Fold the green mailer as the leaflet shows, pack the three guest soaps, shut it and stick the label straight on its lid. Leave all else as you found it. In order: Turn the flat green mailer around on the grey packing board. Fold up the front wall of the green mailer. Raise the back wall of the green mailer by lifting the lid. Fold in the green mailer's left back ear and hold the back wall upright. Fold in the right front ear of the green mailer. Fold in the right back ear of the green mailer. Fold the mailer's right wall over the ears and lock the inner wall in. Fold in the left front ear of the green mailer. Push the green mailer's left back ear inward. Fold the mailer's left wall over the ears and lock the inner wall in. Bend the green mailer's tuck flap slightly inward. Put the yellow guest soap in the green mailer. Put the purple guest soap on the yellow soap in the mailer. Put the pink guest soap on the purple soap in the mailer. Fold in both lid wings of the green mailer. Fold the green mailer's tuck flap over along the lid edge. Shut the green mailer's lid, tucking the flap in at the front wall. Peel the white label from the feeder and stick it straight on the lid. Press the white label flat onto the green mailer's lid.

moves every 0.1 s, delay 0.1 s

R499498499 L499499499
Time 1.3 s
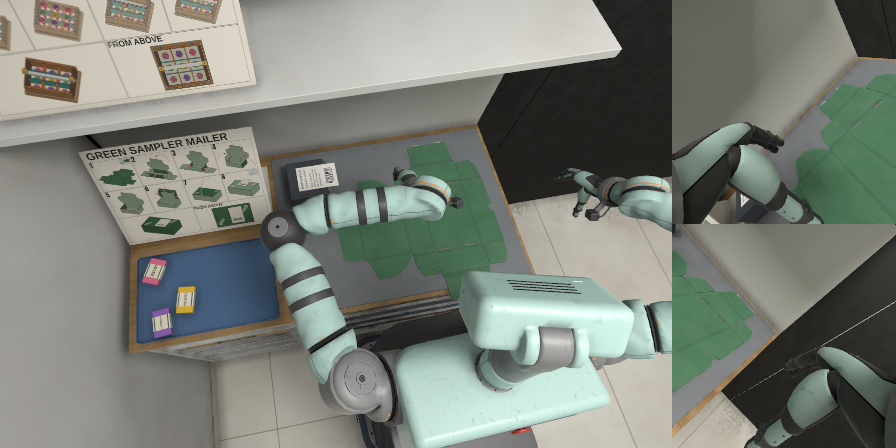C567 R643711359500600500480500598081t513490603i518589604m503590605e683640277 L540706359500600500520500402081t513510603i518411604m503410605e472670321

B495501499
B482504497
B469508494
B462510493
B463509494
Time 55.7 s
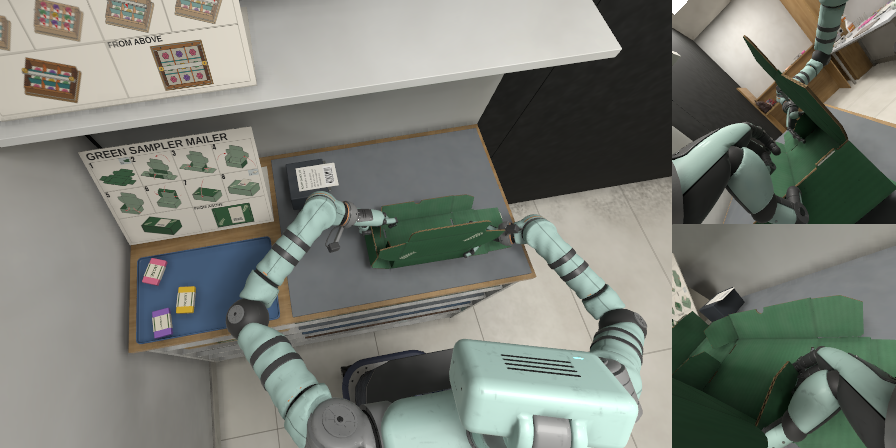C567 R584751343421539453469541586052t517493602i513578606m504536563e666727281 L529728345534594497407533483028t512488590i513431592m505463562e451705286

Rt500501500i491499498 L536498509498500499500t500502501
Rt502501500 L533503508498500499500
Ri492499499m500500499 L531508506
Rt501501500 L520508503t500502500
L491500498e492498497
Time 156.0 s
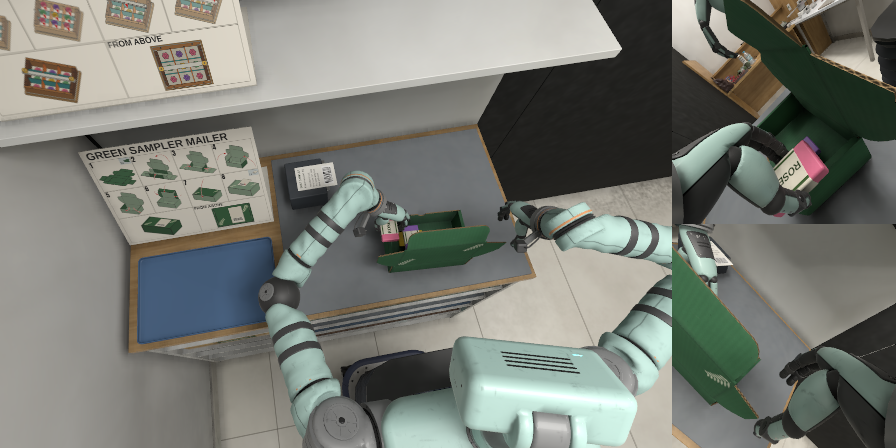C567 R596698332501599486486514598055t513506605i518573605m503573605e670667299 L537728347499600493400499491040t512490604i517437605m503437605e467705296

L542515503
L526524501
L510530500502499499500
L500526499503499499500
L499517498504499500500
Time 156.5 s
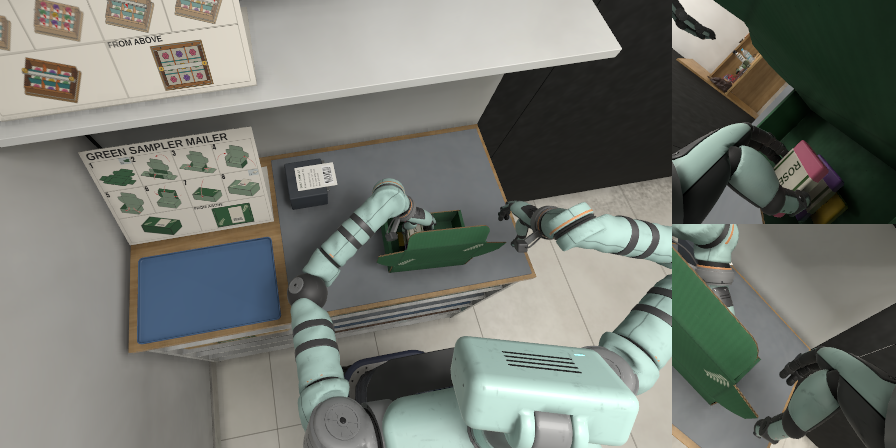C567 R596698332501599486486514598055t513506605i518573605m503573605e670667299 L553741348500600493400499491040t512490604i517437605m503437605e481710299

L499512498505500500500e502513494
L499510498504500500500
L499505499503499500500
hold
hold
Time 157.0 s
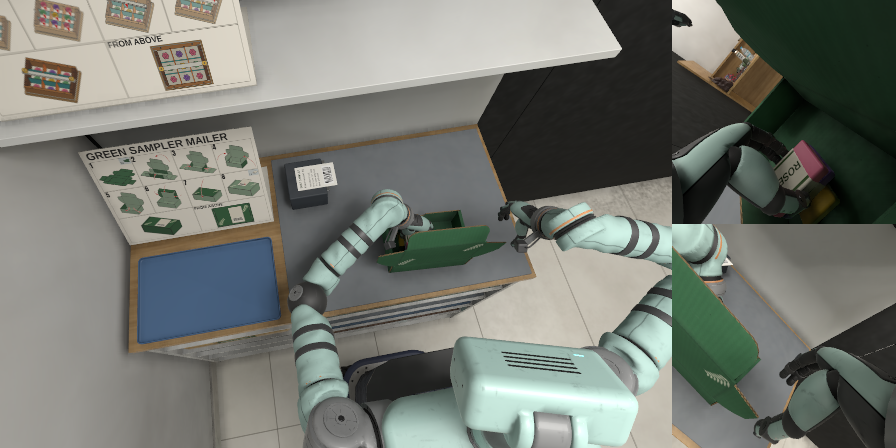C567 R596698332501599486486514598055t513506605i518573605m503573605e670667299 L553747348500600500401500490040t512490604i517437605m503437605e481716295

hold
hold
hold
L498498498
hold
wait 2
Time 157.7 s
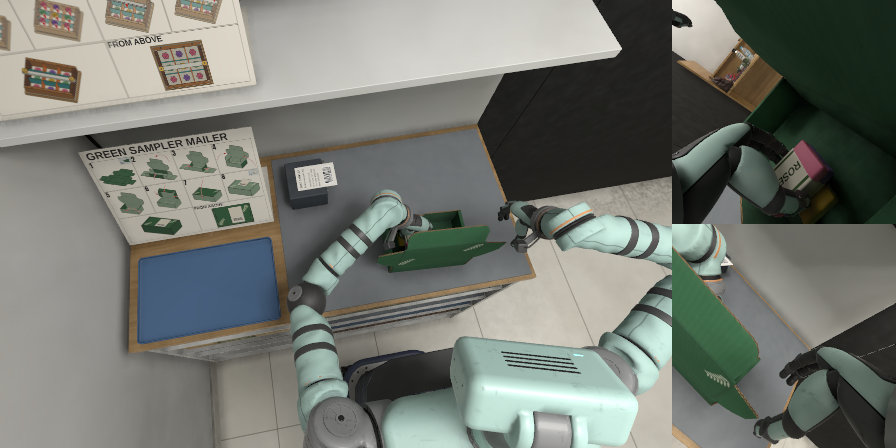C567 R596698332501599486486514598055t513506605i518573605m503573605e670667299 L553747348500600500401500490040t512490604i517437605m503437605e481716295

Lt500493500i500504500m500502500
Lt500499500i500501500m500501500
Lt500501500i500499500m500499500
L499498499t500501500i500498500m500498500
Lt500502500i500498500m500497500
Lt500503500i500497500m500497500
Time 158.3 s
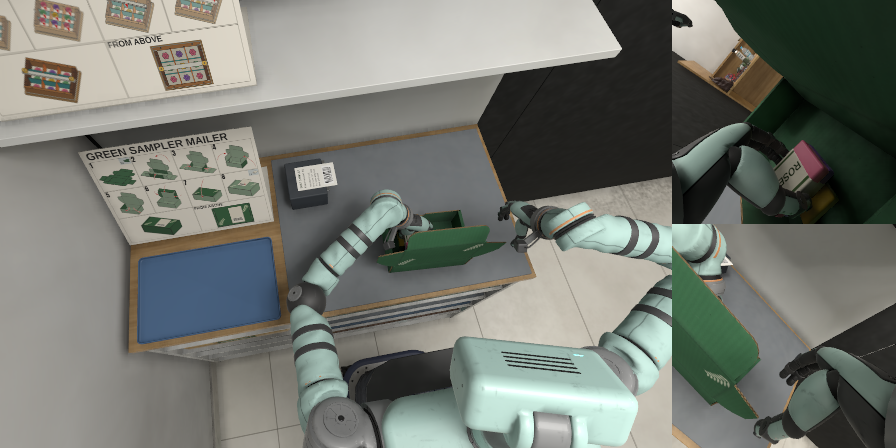C567 R596698332501599486486514598055t513506605i518573605m503573605e670667299 L552747348500600500401500490045t512492604i517435606m503435605e481716295

Lt500505500i500492500m500493500
Lt500502500
hold
hold
Lt501499500
L499497499
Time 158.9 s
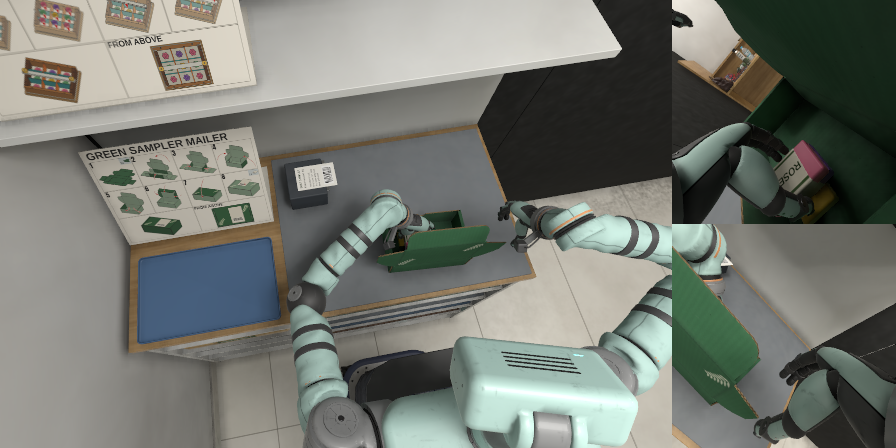C567 R596698332501599486486514598055t513506605i518573605m503573605e670667299 L552747348500600500401500490055t512495604i517427606m503427605e481716295

L499487499
L499471500
L497459500
L492454498499498500500
L481455495498494500500
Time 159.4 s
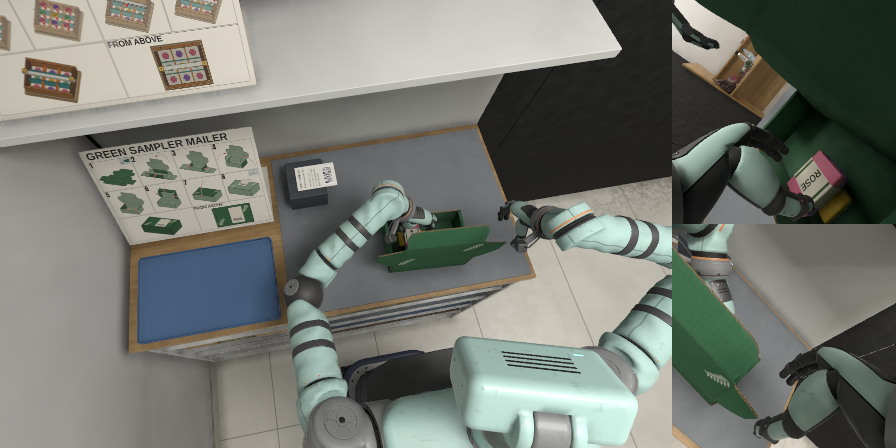C567 R596698332501599486486514598055t513506605i518573605m503573605e670667299 L552733348500600500401500489055t513494604i517427606m503427605e479710298

L468457491498489500500
L459459489497486500500
L456461487496485500500
L461465485496481501500
L470469483496474502500e469477485
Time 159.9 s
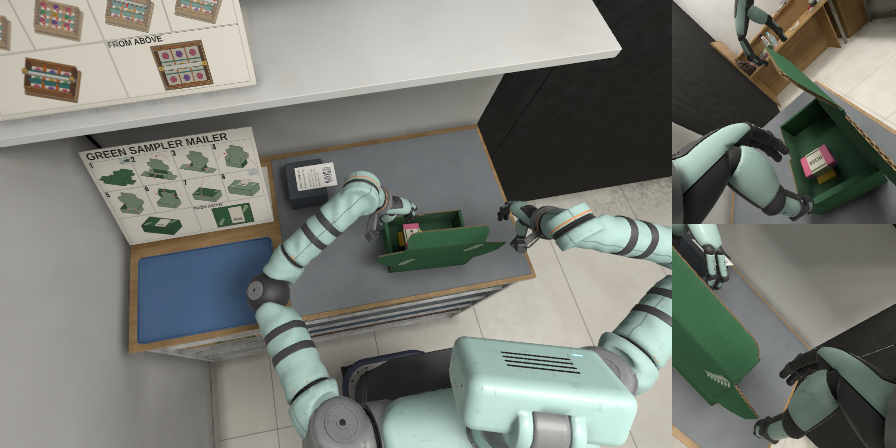C567 R596698332501599486486514598055t513506605i518573605m503573605e670667299 L532711343500600495406498466055t513494604i517427606m503427605e462697296

L480475482497469502500
L490482483497466503500
L497487483497466503500
L501491483497466503500
L503492484497466503500e502469502
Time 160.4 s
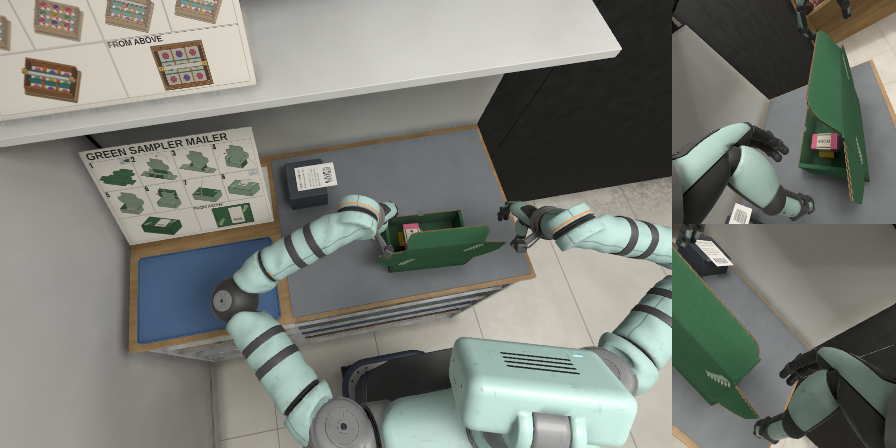C567 R596698332501599486486514598055t513506605i518573605m503573605e670667299 L525701334499600490443491418055t513494604i517427606m503427605e449681290

L504492484498466503500
L505493484498466503500
L505493484498466503500
L504494487498474502500
L502496493499487501500
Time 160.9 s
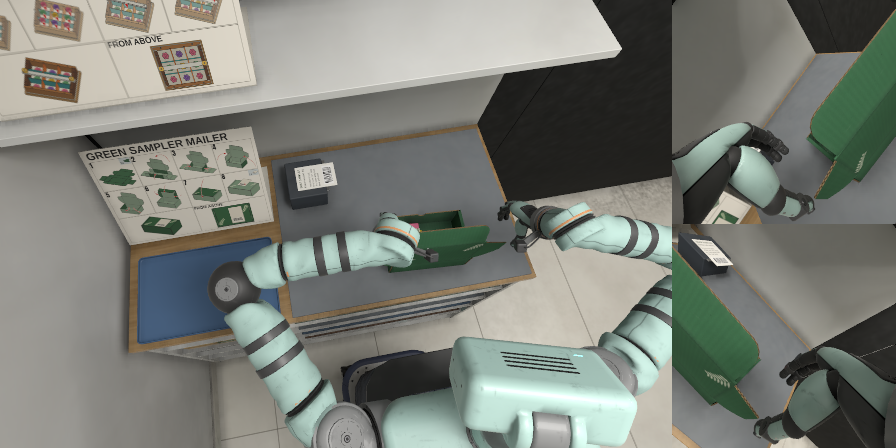C567 R596698332501599486486514598055t513506605i518573605m503573605e670667299 L527698326501599487503487401055t513494604i517427606m503427605e453660291

hold
hold
L499498499
R499497498
R500497498e498505504 L500497498e500507502
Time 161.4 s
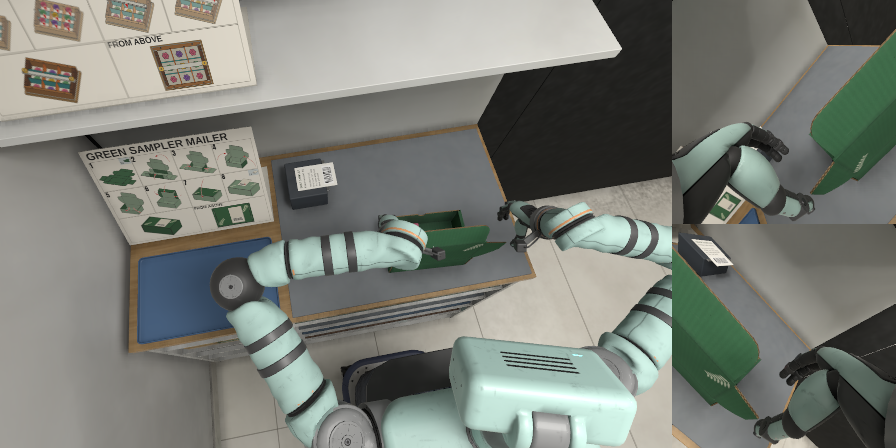C567 R596698332501599486486514598055t513506605i518573605m503573605e670668299 L527698325501599486510486402055t513494604i517427606m503427605e456655291

Re498508505 Le499508503
Re498509505 Le499507503
Re498509506 Le499506503
Re498506504 Le500506501
Re497508505 Le500508503
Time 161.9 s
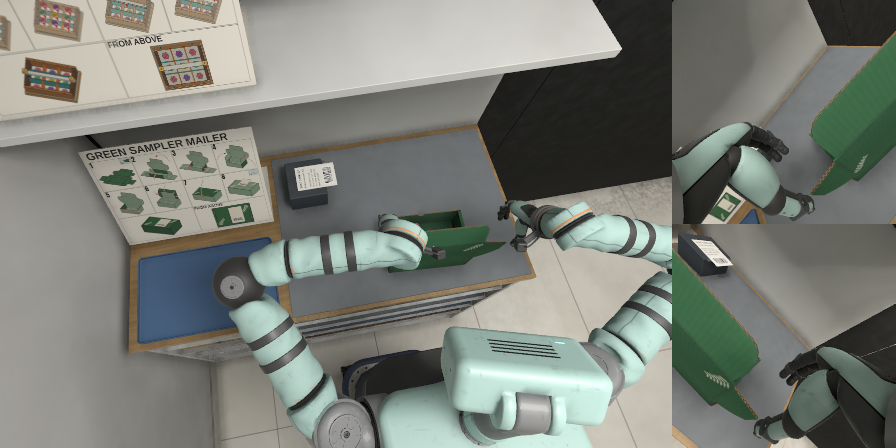C567 R596698333501599486486514598055t513506605i518573605m503573605e670671301 L527698325501599486510486401055t513494604i517427606m503427605e456658292

R500498498e497510506 L500498498e500508503
Re497508505 L499499500e500507502
R499499499
L500499498
hold
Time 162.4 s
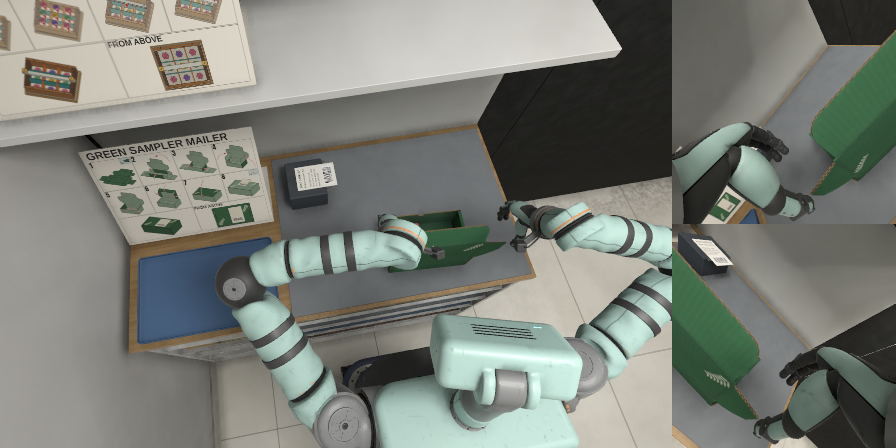C567 R596698333501599486486514598055t513506605i518573605m503573605e669675303 L527698326501599486510486401055t513494604i517427606m503427605e456661293

hold
hold
hold
L499499500
R498498498 L498499499 B500499500
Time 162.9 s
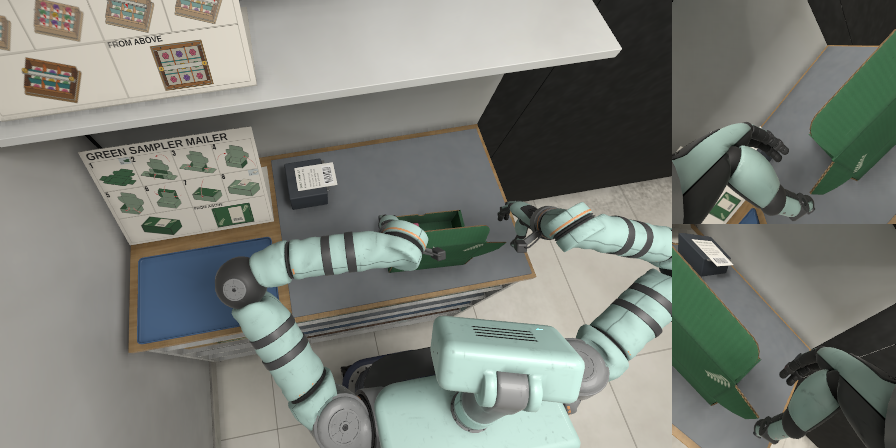C567 R596698332501599486486514598055t513506605i518573605m503573605e669674303 L527698325501599486510486401055t513494604i517427606m503427605e456661293

R496498497 L496499498 B500497500
R495499498 L495499497 B500495500
R494499498 L494498497 B500493500
R493499497 L492498498 B500492500
R491499497 L491499497 B500490500
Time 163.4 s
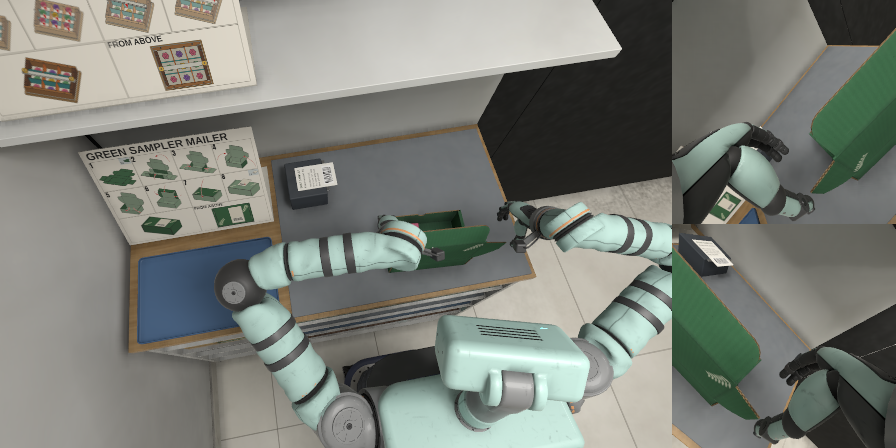C567 R596698332501599486486514598055t513506605i518573605m503573605e669674305 L527698325501599486510486401055t513494604i517427606m503427605e456661292

R488499497 L489499496 B500489500
R487498496 L488499496 B500488500
R486499496 L486499496 B500487500
R486499496 L485499496 B500485500
R486498496 L485499496 B500485501
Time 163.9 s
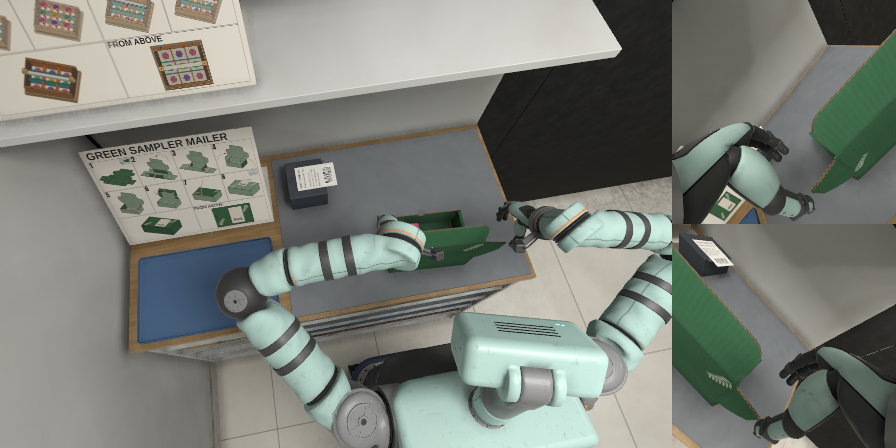C567 R595698332501599486486514598055t513506605i518573605m503573605e670672311 L527698325501599486510486401055t513494604i517427606m503427605e457662289

R485498495 L486498496 B500484501
R484499495 L485498496 B500484500
R484499496e483500512 L484499496e488510491 B500484500
R485499496e483500511 L484499496e488509490 B500485500
R485499496e483498509 L485499496 B500485500
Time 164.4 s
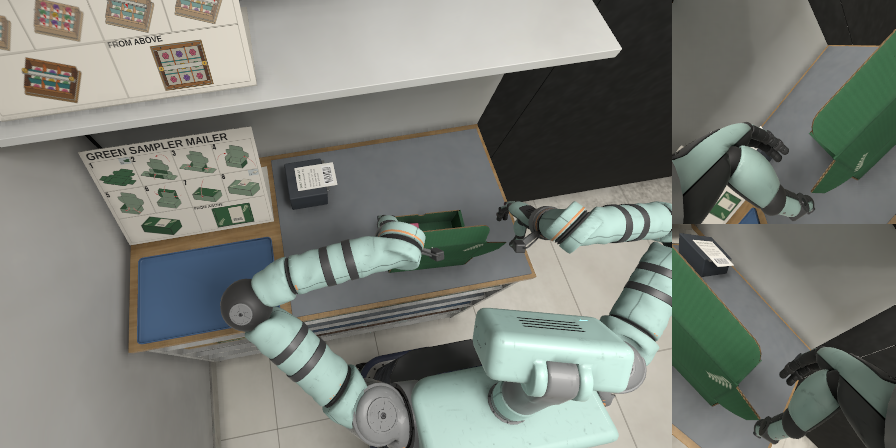C567 R595698332502599486486514598055t513506605i518573605m503573605e670670318 L527698325502599486510486401055t513494604i517427606m503427605e458665284

R485498495500500500500e485497508 L486498496 B500486500
R487499495e486498507 L487499496 B500487500
R488498496e487498506 L488499496 B500487500
R489498497e489500506 L489498497500501500500 B500488500
R491498497 L491498497 B500490500
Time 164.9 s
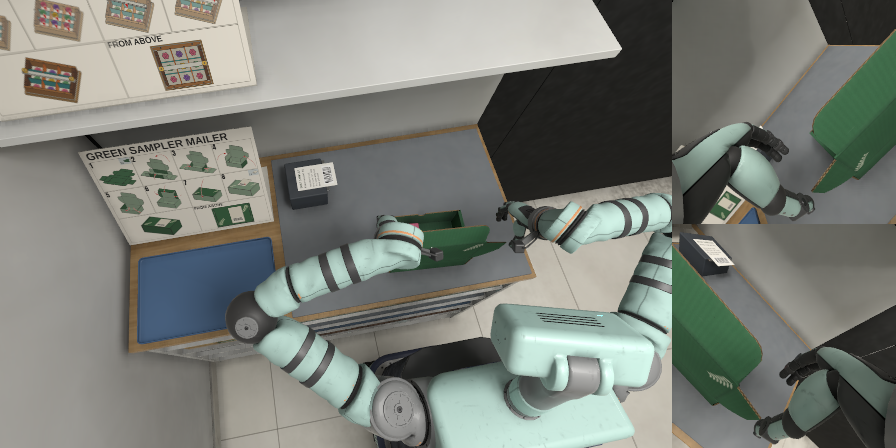C567 R595698332502599486486514598055t513506605i518573605m503573605e670668324 L526698325502599486510486401055t513494604i517427606m503427605e461667279

R493499497 L492499497 B500492500
R494499497 L494499497 B500494500
R495499498 L495499498 B500496500
R497498499 B500497500
L499499499
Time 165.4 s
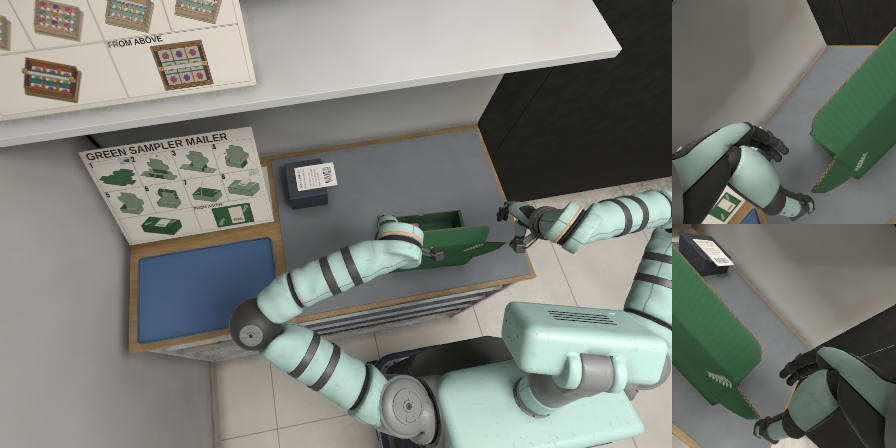C567 R595698332502599486486514598055t513506605i518573605m503573605e670667326 L527698325501599486509486401055t513494604i517427606m503427605e462668276

R500499498
R500499498
hold
hold
hold
R503507498t500502500i500496501m500497501 L502508497t500496500i500501500m500503500
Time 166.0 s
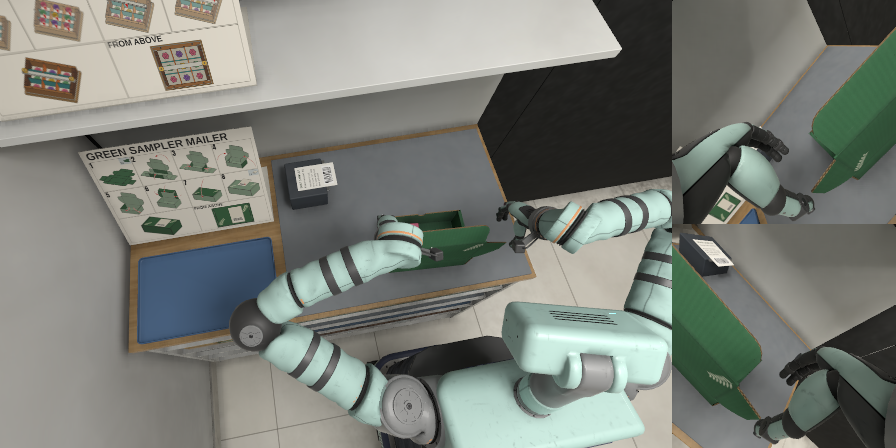C567 R595698332502599486486514598055t513506605i518573605m503573605e670667326 L526698325501599486509486401055t513494604i517427606m503427605e462668276

R504516498t500504500i500494501m500495501 L503517496t500495500i500503500m500505500
R503519497t500504500i500495500m500495500 L502519496t500495500m500505500
R502518496500501500500t500504500i500496500m500495500 L501518497t500495500i500503500m500505500
R501516496t500504500i500495500m500495500 L501516497t500496500i500503500m500505500
R500514497t500504500i500495500m500495500 L501513496t500496500i500504500m500505500
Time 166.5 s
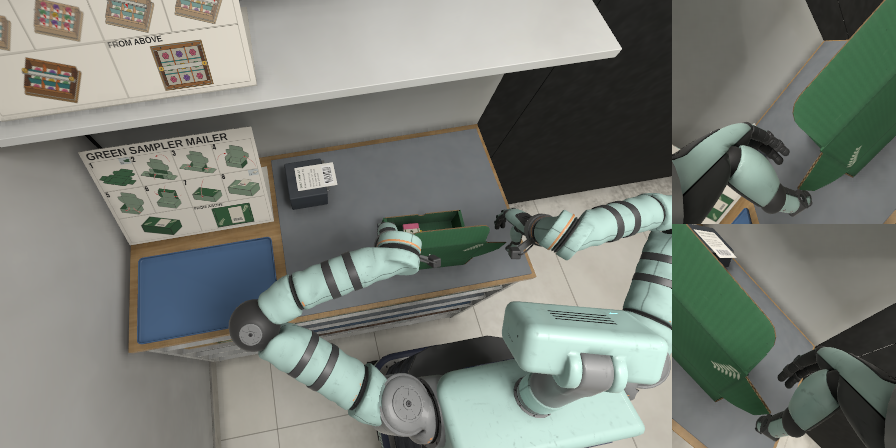C567 R596706331502599486486514598045t513509605i517567606m503568605e672671327 L527706324501599486509486401045t513489604i517430606m503433605e461672276

R500511497t500504500i500494500m500495500 L501511497t500496500i500504500m500505500
R501508498t500504500i500494500m500495500e500513504 L501508498t499496500i500505500m500506500
R501505498t500504500i500494500m500495500e499510503 L500505498t499496500i500505500m500505500
R501504498t500505500i500494500m500495500 L500504498t500496500i500506500m500506500
R500502498t500505500i500493500m500495500 L501502498t500496500i500507500m500506500
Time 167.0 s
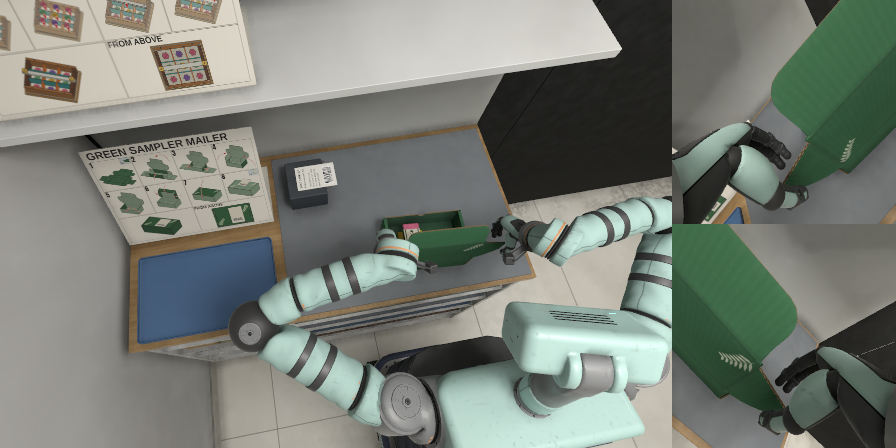C567 R596713330501599486487514598032t513515605i517558606m503560605e672675329 L527713323501599486509486401032t513484605i517436606m503441606e460675276

R500501499t500505500i500493500m500495500 L501501498t500496500i500507500m500506500
Rt500505500i500493500m500495500 Lt500496500i500507500m500506500
R501499499t500506500i500493500m500495500 Lt500495500i500507500m500506500
R501499499t500506500i500493500m500494500 L500499499t500495500i501507500m500506500
R500500500500498501500t500506500i500493500m500494500 L500499500501502500500t500495500i500507500m500506500
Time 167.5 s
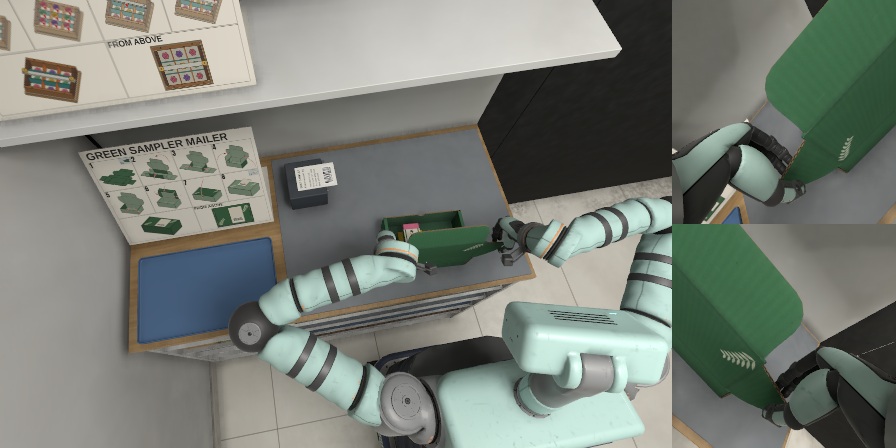C567 R596714330502599486487514598016t513522605i517548606m503552606e672676329 L527714323501599486509486401017t513478605i517447606m503450606e460675276

R498500504501488503500t500506500m500494500 L501500506502512497500t500495500i500507500m500506500
R496500510502479505500t500506499m500494499 L503501511503522495500t500495500i500508499m500505499
R495501513502475507500t500502500m500498500 L502501514504526495500t500495500
R495502513503474507500t501507498i500495499m500499499e509553498 L502501515505527494500t500494500
R495502513503473507500t502513495i499491496m500498498e504553496 L502501515505527494500t500495499i500503499m500501500
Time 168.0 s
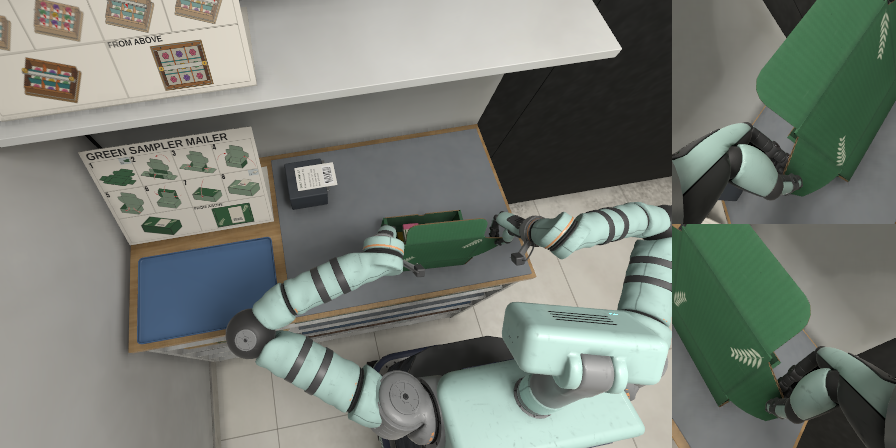C567 R595715334498599488460510591003t513528605i518543605m503544605e676690329 L528715327504599489481490402002t513472605i518457606m503458605e457682273

R494502513502473507500t502518493i499489495m500497497e500549495 L502502514504528494500t501489496i499507497m501503499e499527503
R494502513503474507500e495545495 L502502514504528494500t503483493i499511496m501505498
R493502512503473508500i499489495m500498499e491542495 L503502514504527493500t503481493
R491502508501473510500i498488495e487539494 L506501510503527490500i498512495m500504498
R490501504498473512500e484537494 L509500506502528488500
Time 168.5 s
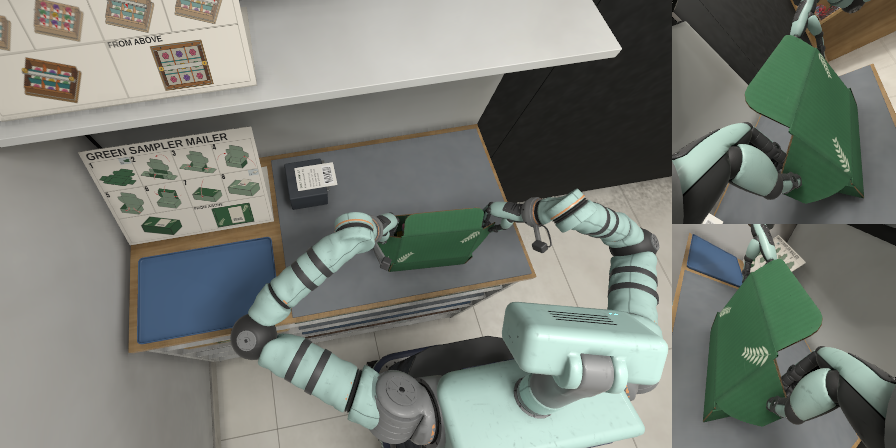C567 R592716342490599490420498560000t513530604i519542605m503541602e676714326 L529716336512599492434502425000t513470605i519458606m504461604e457695275

R490500501497472514500e480533495 L511500504502528487500i499511495
R489501500498472514500e478528496 L511501504502528486500i502510496
R488502500498472514500e475522498 L512502504501528486500
R489502501496473514500m501497499e474516500 L512502504500527486500
R491504504491479513500e477512501 L509504506495521486500
